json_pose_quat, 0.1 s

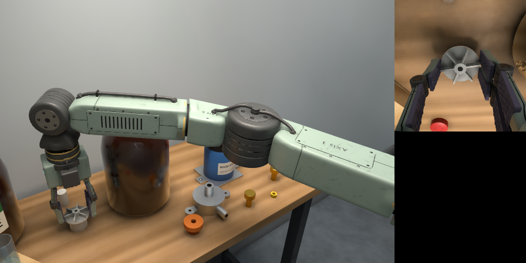R 658 551 50, 0 0 -100, 17 -99 0, 52. Base. Camera 50 493 584, 81 -30 -51, -33 -94 3
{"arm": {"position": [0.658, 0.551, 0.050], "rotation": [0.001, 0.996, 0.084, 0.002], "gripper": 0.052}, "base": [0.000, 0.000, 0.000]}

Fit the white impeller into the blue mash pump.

{"arm": {"position": [0.652, 0.551, 0.068], "rotation": [-0.005, 0.997, 0.082, 0.008], "gripper": 0.043}}
